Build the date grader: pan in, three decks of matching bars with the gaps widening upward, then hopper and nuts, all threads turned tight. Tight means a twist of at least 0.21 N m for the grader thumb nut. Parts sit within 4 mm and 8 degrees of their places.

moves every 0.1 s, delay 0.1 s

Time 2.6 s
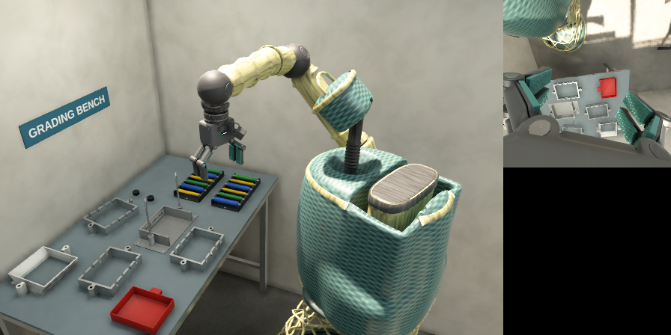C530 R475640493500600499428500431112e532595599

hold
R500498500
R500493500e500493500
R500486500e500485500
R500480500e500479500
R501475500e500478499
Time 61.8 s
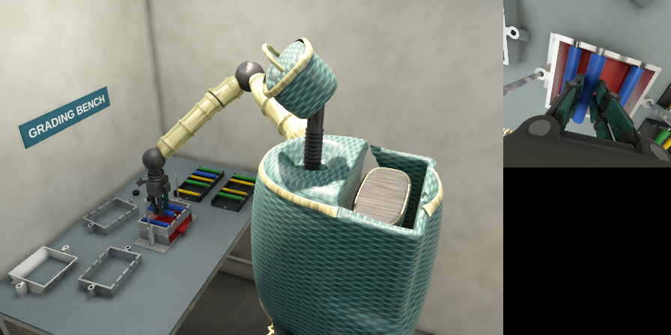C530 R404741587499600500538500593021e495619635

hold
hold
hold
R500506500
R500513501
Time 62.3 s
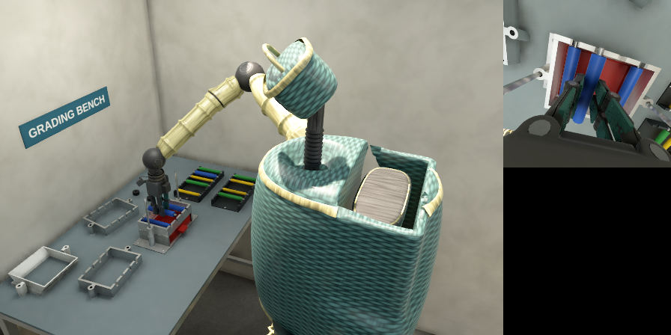C530 R404741588499600500538500593021e495619635

R500516501
R500514500
R500511500
R500509500500500500500
R500506500
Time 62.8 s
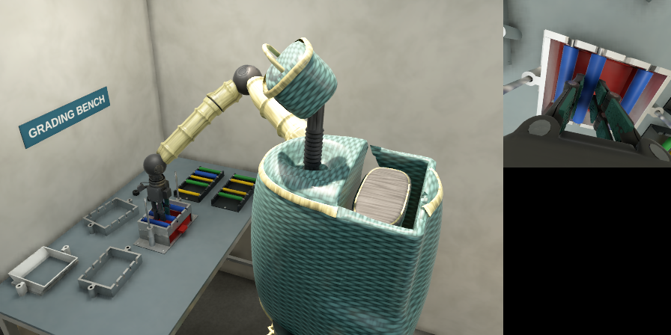C530 R403748588499600500538500593021e493623635

hold
R500500500500500500504
hold
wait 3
R500500499500500500510
R500500499500500500505
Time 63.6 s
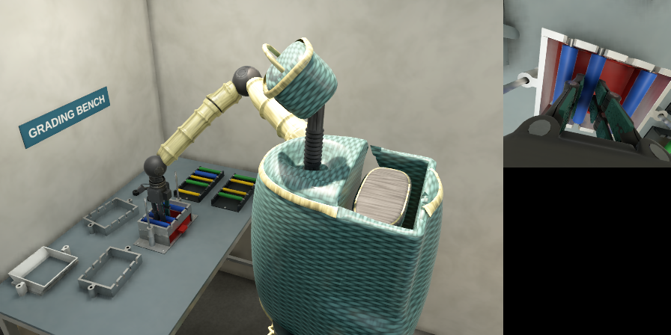C530 R403750588499600500538501593021e492624635

hold
R500499500
hold
R500499500
R500493500
R500484499e507495502
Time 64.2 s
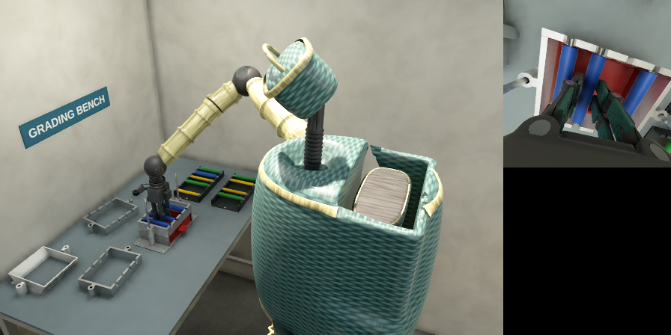C530 R403750588499600500538501593026e492624635

R499476503
R498472510
R495470523
R493474536
R494478547500500500505
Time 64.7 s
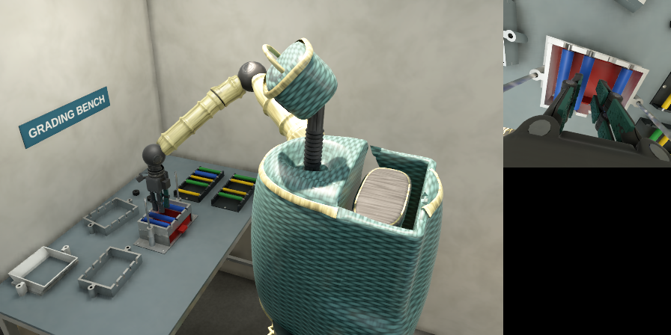C530 R403737593499600500537500593026e499619637

R497483551
R501489553
R505494554
R510499553
R514503552
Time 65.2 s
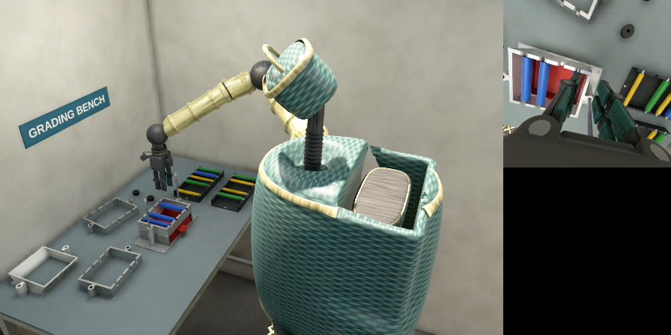C530 R402729621499600499537501593031e510621642

R518508550
R521511548
R523514547
R524515547
R525517546
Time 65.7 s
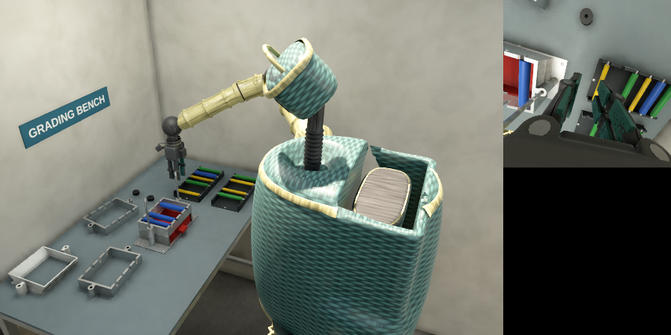C530 R412734648499600500537501593031e524627648

R525517545
R525517545
R524517546
R522518545
R521518545
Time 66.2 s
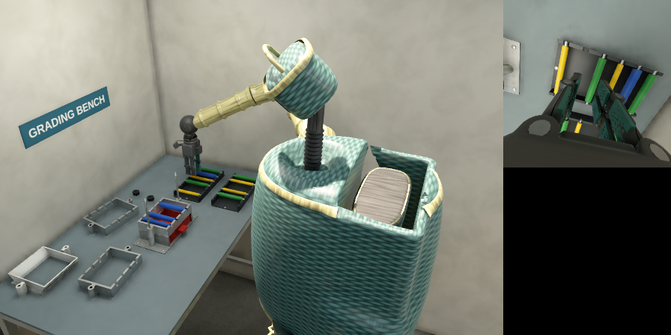C530 R426743673499600500537501593031e534635652

R519516542
R516516536
R511515527
R507514517
R503509508
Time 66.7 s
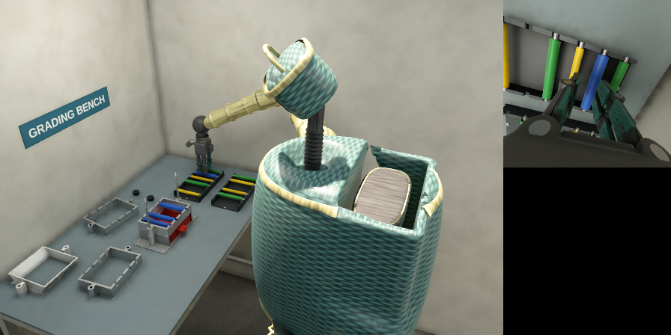C530 R436753694499600500537501593031e537642654

hold
hold
hold
hold
hold
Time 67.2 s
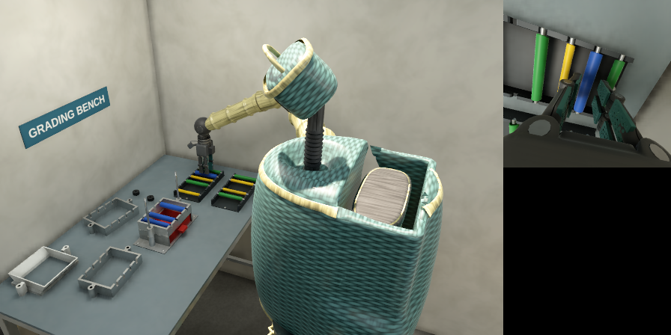C530 R437755696499600500538500593031e537643654

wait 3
R499506499
R499513499500501500500
R499514499
R500511499
R500507499500500500500
